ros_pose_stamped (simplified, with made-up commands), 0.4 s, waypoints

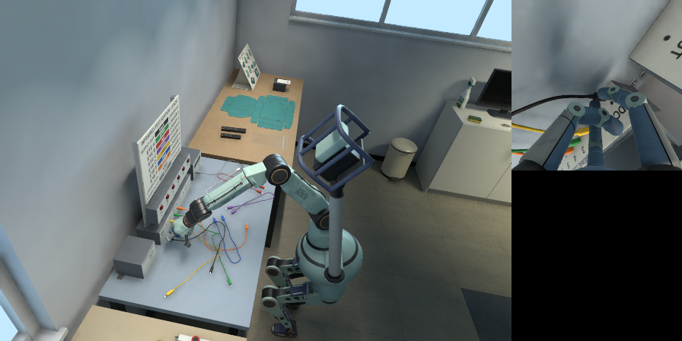R 625 220 37, 53 0 -85, 85 1 53, 18, tips 0 27 105, 12 3 144, -11 3 144. Base. Camera 212 1174 1236, 6 -79 -61, -98 -16 10
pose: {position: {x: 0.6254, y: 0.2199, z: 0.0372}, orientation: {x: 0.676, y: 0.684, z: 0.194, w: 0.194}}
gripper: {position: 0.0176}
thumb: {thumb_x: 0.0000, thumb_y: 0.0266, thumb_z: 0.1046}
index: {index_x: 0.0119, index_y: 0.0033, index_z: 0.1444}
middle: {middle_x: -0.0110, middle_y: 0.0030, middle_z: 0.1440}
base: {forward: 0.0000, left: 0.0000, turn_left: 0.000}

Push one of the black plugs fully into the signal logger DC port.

pose: {position: {x: 0.6268, y: 0.2185, z: 0.0385}, orientation: {x: 0.678, y: 0.681, z: 0.193, w: 0.199}}
gripper: {position: 0.0027}
thumb: {thumb_x: 0.0000, thumb_y: 0.0266, thumb_z: 0.1045}
index: {index_x: 0.0001, index_y: 0.0017, index_z: 0.1387}
middle: {middle_x: 0.0010, middle_y: 0.0014, middle_z: 0.1382}
